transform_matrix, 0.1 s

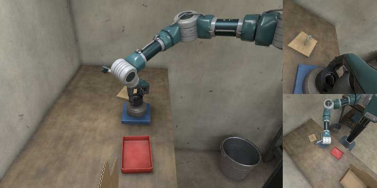R 552 -257 950, -1 0 -100, -47 -88 0, 51, tips 16 14 124, 24 79 125, 6 80 125, -10 40 63, -21 39 57. Base. Camera 521 442 1486, 1 -81 -59, -100 -2 1
matrix: 0.881 -0.473 -0.012 0.552 -0.473 -0.881 0.002 -0.257 -0.012 0.003 -1.000 0.950; gripper: 0.051; thumb: 0.016 0.014 0.124; index: 0.024 0.079 0.125; middle: 0.006 0.080 0.125; ring: -0.010 0.040 0.063; little: -0.021 0.039 0.057
base: 0.000 0.000 0.000

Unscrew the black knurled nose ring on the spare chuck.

matrix: 1.000 -0.007 -0.013 0.551 -0.007 -1.000 0.002 -0.258 -0.013 -0.001 -1.000 0.951; gripper: 0.036; thumb: 0.016 0.041 0.119; index: 0.023 0.065 0.123; middle: 0.006 0.065 0.122; ring: -0.010 0.040 0.060; little: -0.021 0.039 0.055
